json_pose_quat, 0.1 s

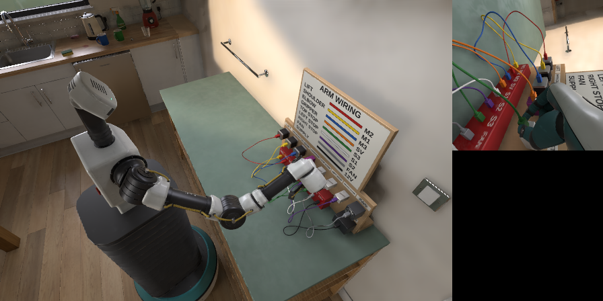R 645 -420 167, 60 -12 -79, 24 97 4, 0, tips 15 36 124, 16 58 125, 6 45 63, -10 43 56, -22 42 51. Base. Camera -15 -741 1039, 40 57 -72, 78 -62 -6
{"arm": {"position": [0.645, -0.420, 0.167], "rotation": [0.320, 0.120, 0.940, -0.022], "gripper": 0.000, "thumb": [0.015, 0.036, 0.124], "index": [0.016, 0.058, 0.125], "middle": [0.006, 0.045, 0.063], "ring": [-0.010, 0.043, 0.056], "little": [-0.022, 0.042, 0.051]}, "base": [0.000, 0.000, 0.000]}

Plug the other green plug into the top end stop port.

{"arm": {"position": [0.650, -0.423, 0.167], "rotation": [0.320, 0.121, 0.939, -0.022], "thumb": [0.020, 0.065, 0.111], "index": [0.022, 0.030, 0.111], "little": [-0.021, 0.041, 0.052]}}
